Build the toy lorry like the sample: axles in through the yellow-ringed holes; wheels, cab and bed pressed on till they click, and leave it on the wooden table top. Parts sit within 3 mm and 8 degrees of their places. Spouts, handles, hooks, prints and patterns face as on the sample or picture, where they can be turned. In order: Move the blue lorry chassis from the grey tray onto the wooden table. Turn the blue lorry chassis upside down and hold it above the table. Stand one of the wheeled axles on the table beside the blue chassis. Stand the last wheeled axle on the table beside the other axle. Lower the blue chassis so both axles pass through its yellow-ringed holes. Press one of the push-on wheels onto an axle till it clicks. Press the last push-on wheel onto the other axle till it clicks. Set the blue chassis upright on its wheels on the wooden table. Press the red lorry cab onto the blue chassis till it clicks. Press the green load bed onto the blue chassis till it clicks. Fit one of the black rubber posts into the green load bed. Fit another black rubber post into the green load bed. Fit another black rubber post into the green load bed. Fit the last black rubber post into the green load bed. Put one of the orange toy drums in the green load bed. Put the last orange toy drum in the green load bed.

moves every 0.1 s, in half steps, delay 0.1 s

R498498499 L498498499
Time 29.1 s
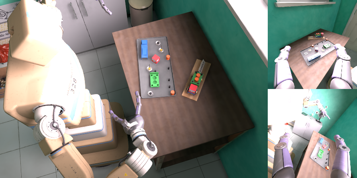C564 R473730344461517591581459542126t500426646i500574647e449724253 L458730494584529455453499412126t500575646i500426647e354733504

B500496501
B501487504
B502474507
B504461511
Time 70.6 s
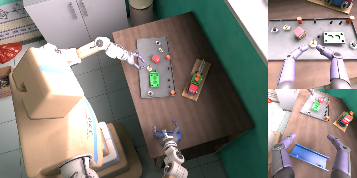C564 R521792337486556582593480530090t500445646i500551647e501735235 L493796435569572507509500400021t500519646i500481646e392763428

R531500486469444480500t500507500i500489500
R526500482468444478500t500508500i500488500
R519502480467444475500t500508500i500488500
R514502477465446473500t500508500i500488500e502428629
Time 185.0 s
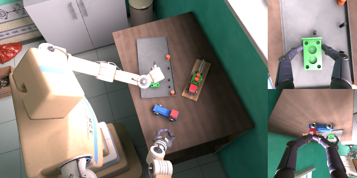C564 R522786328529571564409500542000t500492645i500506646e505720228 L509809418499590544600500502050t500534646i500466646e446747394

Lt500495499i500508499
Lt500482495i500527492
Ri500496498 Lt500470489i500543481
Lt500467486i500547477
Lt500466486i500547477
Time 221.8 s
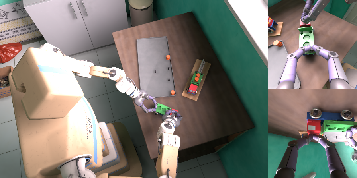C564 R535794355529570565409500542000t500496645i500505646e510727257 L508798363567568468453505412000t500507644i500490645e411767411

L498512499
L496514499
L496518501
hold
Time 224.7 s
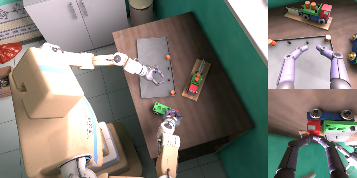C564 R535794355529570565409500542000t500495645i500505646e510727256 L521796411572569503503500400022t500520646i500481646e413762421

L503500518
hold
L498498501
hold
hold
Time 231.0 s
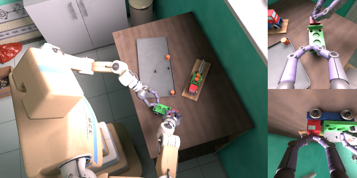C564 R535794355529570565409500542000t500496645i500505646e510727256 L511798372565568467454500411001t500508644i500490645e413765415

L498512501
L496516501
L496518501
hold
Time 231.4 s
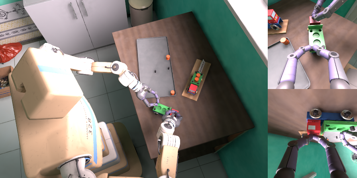C564 R535794355530570565409500542000t500495645i500505646e510727256 L511799372566567466454500411001t500508644i500490645e413766415

hold
L496510501
L496502501t500479488i500533480
L498498501t500492497i500512495
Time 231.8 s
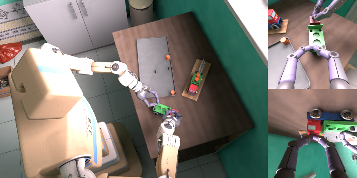C564 R535794355529570565409500542000t500496645i500505646e510727257 L511799372566567466454500411001t500508644i500490645e413766415

L498498501t500501500i500499500
Lt500503500i500497500
Lt500503499i500497500
hold
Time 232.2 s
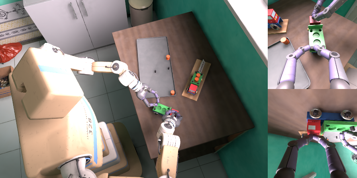C564 R535794355529570565409500542000t500496645i500505646e510727256 L511798372565568467454500411006t500511645i500487646e413765415

L498496501t500502500
L495478504
L491460511500496500500t500505501i500496500
L486448536500488500500t500506501
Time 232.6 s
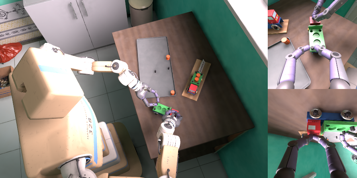C564 R535794355529570565409500542000t500496645i500505646e510727256 L510796373565568467455500411010t500513644i500486646e413765415

L482452564501478502500t500505501i500496500
L481474589501468502500t500503501i500497501
L485500601501464502500t500502501e465496530
L485514607499460502500e459498529
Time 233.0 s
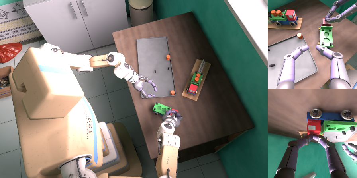C564 R535794355529570565409500542000t500496645i500505646e510727256 L507789387569569479471500404020t500519645i500482646e411764419

L484516605501460504500
L483516608501460504500
L484516603501460502500
L485516601501462502500
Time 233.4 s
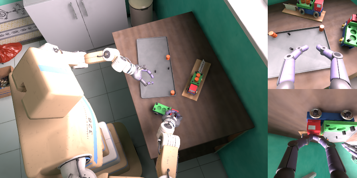C564 R535794355529570565409500542000t500495645i500505646e510727256 L504793410571571498498500400021t500519646i500481647e403764424

L488514590501466502500
L490510570501474502500e488492514
L493506546502482501500
L496500522502490499500
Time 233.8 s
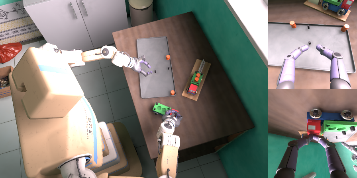C564 R535794355530570565409500542000t500495645i500505646e510727256 L502796427569572513519499402021t500519646i500481647e398764426

L497498505
hold
hold
hold
hold
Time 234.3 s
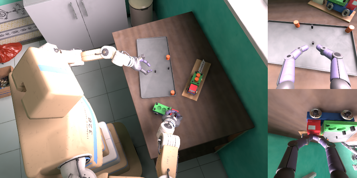C564 R535794355530570565409500542000t500495645i500505646e510727256 L502797429568571515522500402021t500519646i500481647e397763427

hold
L509510501
L520524502
L528534504
L528536504
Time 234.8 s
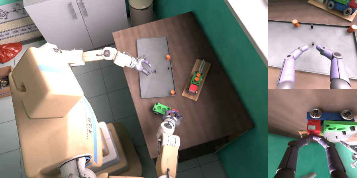C564 R535794355530570565409500542000t500495645i500505646e510727256 L505800429568572515522500402021t500519646i500481647e398763427

L524530503
L518522503t500495500i500505500
L511512501
L504506501t500495500i500506500
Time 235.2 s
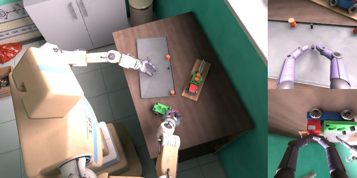C564 R535794355530570565409500542000t500495645i500505646e510727256 L510807430568572515522500402018t500517646i500483647e402763426

Lt500495500i500506500
Lt500495500i500506500
Lt500495500i500506500
Lt500499500i500502499
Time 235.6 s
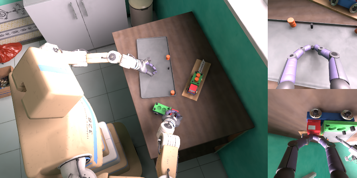C564 R535794355530570565409500542000t500495645i500505646e510727256 L510807430568571515522500402006t500512646i500488648e403763426

Lt500488494i500519490
Lt500477487i500534478
Lt500470480i500542468
Li500541470
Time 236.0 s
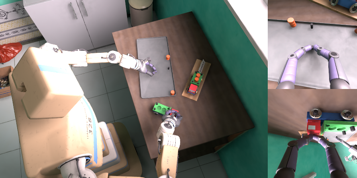C564 R535794355530570565409500542000t500495645i500505646e510727256 L510807430568571515522500402002t500510645i500491646e403763426

hold
Lt500472482
Li500541470
hold
L499494498
L499480496
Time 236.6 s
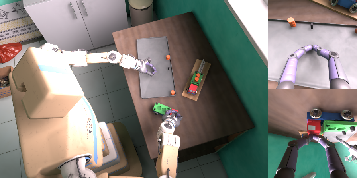C564 R535794355530570565409500542000t500495645i500505646e510727256 L510807430568571515522500402001t500509644i500491645e403763426

L500462492500502500500
L501442475500506500500e517496501
L504434453500512500500e527496494
L509438428500518500500e535500483
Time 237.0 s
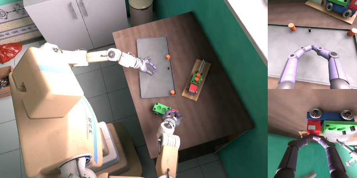C564 R535794355530570565409500542000t500495645i500505646e510727256 L510799427569571514519500402001t500509644i500491645e404763426

L512452410500524500500
L513462400500528500500
L515468397500528500500
L515476397500528500500
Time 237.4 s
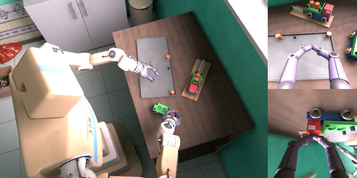C564 R535794355530570565409500542000t500495645i500505646e510727256 L513790409570571502503500400001t500509644i500491645e410763421

L514484395500528500500e543496468
L511494394500528500500e537494472
L513500398500528500500
L512508396498528501500
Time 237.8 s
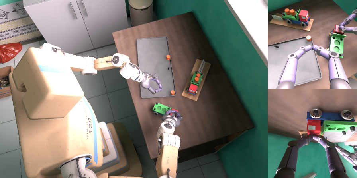C564 R535794355529570565409500542000t500495645i500505646e510727256 L516788387569571489484501401001t500509644i500491645e418764414

L515514397498528501500
L513516406500526500500
L510516415500524500500
L506510438499518498500e521492487
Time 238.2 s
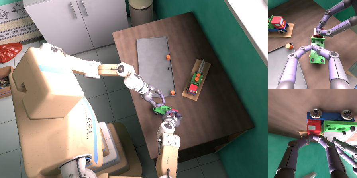C564 R535794355529570565409500542000t500495645i500505646e510727256 L519792365565572475463500407001t500509644i500491645e425763406

L504506457499512498500
L500502481
L498498494
L498498499498500501500
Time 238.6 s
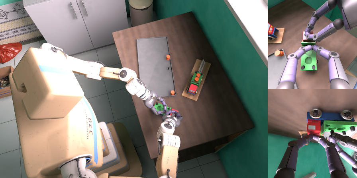C564 R535794355529570565409500542000t500495645i500505646e510727256 L520793359564571471459501409001t500509644i500491645e426762405

hold
L498496501
hold
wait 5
L503504497499500498500
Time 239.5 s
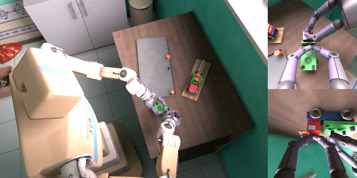C564 R535794355529570565409500542000t500495645i500505646e510727256 L520793359564571471459500409001t500509644i500491645e426762405

L509508495499500496500
L509510495499500496500
L507508496499500496500
L503506497
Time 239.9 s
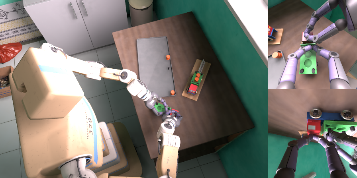C564 R535794355529570565409500542000t500495645i500505646e510727256 L522795358565570470458500409001t500509644i500491645e426762405

L499504498
L498504499
L496504501
L496506501
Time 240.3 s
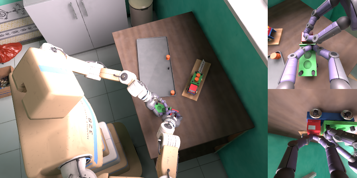C564 R535794355529570565409500542000t500495645i500505646e510727256 L522796357566569470459500409001t500509644i500491645e426762405

L498506501
L498506501
L498508501
hold
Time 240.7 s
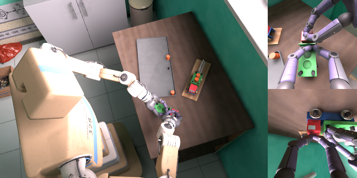C564 R535794355530570565409500542000t500495645i500505646e510727256 L522797357566569470459500409001t500509644i500491645e426762405

hold
hold
L498506501
L498510501
L497514503
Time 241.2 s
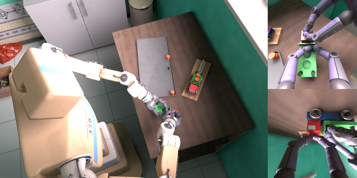C564 R535794355530570565409500542000t500495645i500505646e510727256 L522798357566569470459500409001t500509644i500491645e425762405

L497514503
L496514501
L496518501
hold
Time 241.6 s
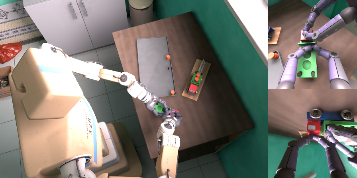C564 R535794355530570565409500542000t500495645i500505646e510727256 L522799357566568470459500409001t500509644i500491645e425763405

hold
hold
L497508503
L497502503t500478488i500533480
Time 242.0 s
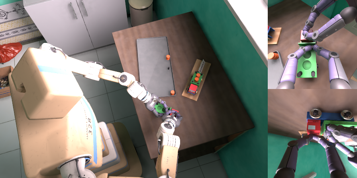C564 R535794355530570565409500542000t500495645i500505646e510727257 L522799357567568470459500409001t500509644i500491645e425763405

L497498503t500492497i500512495
L496498501t500501500i500499500
Lt500503500i500497500
Lt500504499i500496499
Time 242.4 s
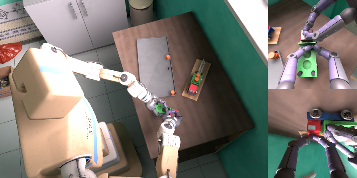C564 R535794355529570565409500542000t500495645i500505646e510727256 L522798358566569470459500409004t500511645i500490646e425763405

hold
L496496501i500498500
L489484505t500499500
L479468515t500503501i500495501
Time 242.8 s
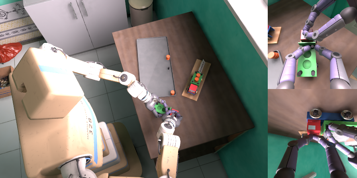C564 R535794355529570565409500542000t500495645i500505646e510727256 L522798358566569470459500409010t500514644i500487645e425763405

L471456536500494500500t500504501i500495501e486500521
L471452561500488500500t500505501i500495501e482500529
L482470583500482500500
L496492597500478500500t500502501
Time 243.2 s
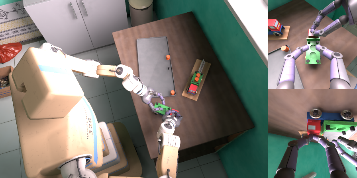C564 R535794355529570565409500542000t500495645i500505646e510727256 L517790367567569474464500407019t500518645i500482646e422763408

L506504607500474500500
L507508606500472500500
L507510605499472498500e482494537
L509510604501472498500
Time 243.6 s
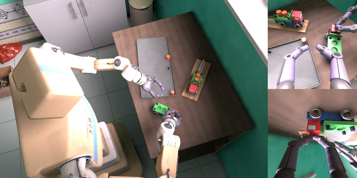C564 R535794355529570565409500542000t500495645i500505646e510727256 L518792388571569486481500402021t500519646i500482646e417763415

L509510606502472499500
L509510604500472500500
L508510602500472500500
L508510602501474498500e497486526
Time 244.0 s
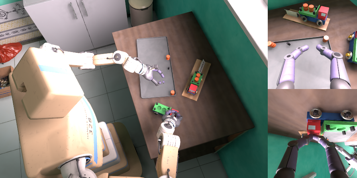C564 R535794355530570565409500542000t500495645i500505646e510727256 L521794410572569500500500400021t500519646i500482646e414762421

L506508596501474498500e501484525
L506508588502476499500
L503506564500482500500
L503502543500488500500
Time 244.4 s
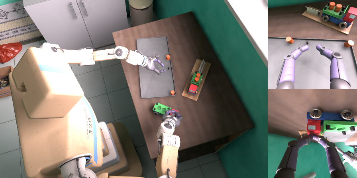C564 R535794355530570565409500542000t500495645i500505646e510727256 L522797430572569513517500402021t500519646i500482646e414759425

L502498520
hold
hold
hold
hold
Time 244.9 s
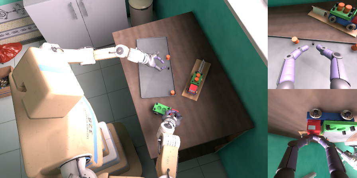C564 R535794355530570565409500542000t500495645i500505646e510727256 L523797434571569515521500402021t500519646i500482646e414759426

hold
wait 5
L507510502
L518524503
L526532504
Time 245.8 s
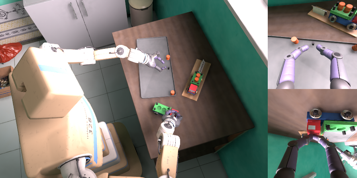C564 R535794355530570565409500542000t500495645i500505646e510727256 L524799434571569515521500402021t500519646i500482646e415759426

L528532504
L524530503
L518522503t500494500i500504501
L509512501
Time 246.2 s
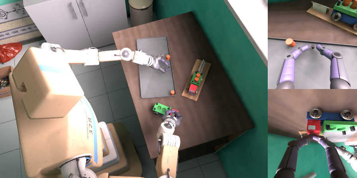C564 R535794355530570565409500542000t500495645i500505646e510727256 L530806435571569515521500402021t500519646i500482646e420757424

L504504501t500494500i500505500
L500500500t500494500i500506500
Lt500495500i500506500
Lt500494500i500506500
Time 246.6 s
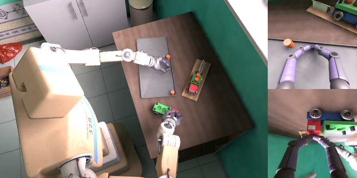C564 R535794355530570565409500542000t500495645i500505646e510727256 L531807436571569515521500402008t500512646i500487647e422757423

Lt500494497i500510496
Lt500482490i500527485
Lt500472482i500540471
Lt500470480i500542468
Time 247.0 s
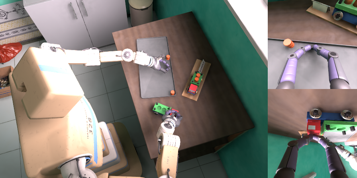C564 R535794355530570565409500542000t500495645i500505646e510727256 L531807435571569515521500402002t500509646i500490647e422757423

Li500542468
Li500542469
hold
hold
L497478497
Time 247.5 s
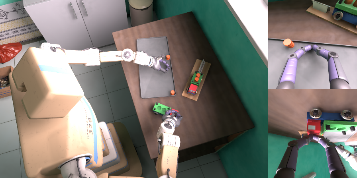C564 R535794355530570565409500542000t500495645i500505646e510727256 L531807435571569515521500402001t500508645i500490646e422757423

L497458490500502500500
L493446464500510500500e497498509
L490446434500518500500e495502504
L489462409500524500500e496508493
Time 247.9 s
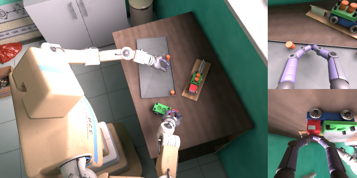C564 R535794355530570565409500542000t500495645i500505646e510727256 L531801433572568513518500402001t500508645i500490646e421757424

L488478393500528500500e499510482
L486490387500532500500e502510479
L487490389500532500500e506510477
L486492387500530500500e509508474
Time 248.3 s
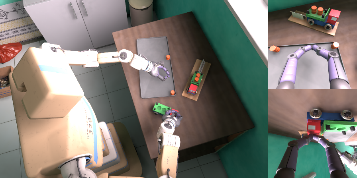C564 R535794355530570565409500542000t500495645i500505646e510727256 L528795409573568498497501400001t500508645i500490646e420760420

L486490387500530500500e513506473
L485490390500530500500e517504472
L487490389498532501500e520502471
L487490397498530501500
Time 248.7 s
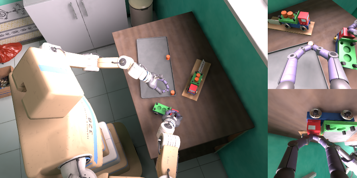C564 R535794355529570565409500542000t500495645i500505646e510727256 L526794389571568485479501402001t500508645i500490646e421761416

L489490403500526500500
L490494426500520500500
L494494452500514500500
L495496476
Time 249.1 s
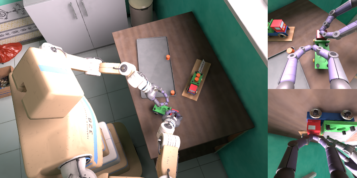C564 R535794355529570565409500542000t500495645i500505646e510727256 L523793368567569472460501408001t500508645i500490646e425761409

hold
L498498501498500501500
hold
hold
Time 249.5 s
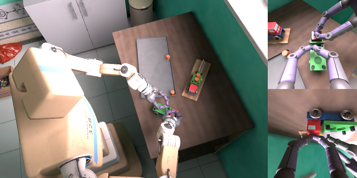C564 R535794355529570565409500542000t500495645i500505646e510727256 L523793366566569470459500409001t500508645i500490646e426761409

hold
hold
L501504498503504495500
L506508494503506489500
L508510493502508487500
